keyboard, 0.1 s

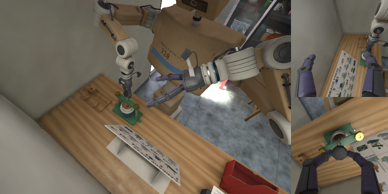R -53 663 506, 0 100 0, 46 0 -89, 34, tips 0 -25 145, 0 25 146. L 64 343 281, -81 58 6, 26 26 93, 126, tips 0 75 146, 0 -74 147. Base. Camera 902, 7 81 59, 100 -9 0

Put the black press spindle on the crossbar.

R> r1 e13 x15
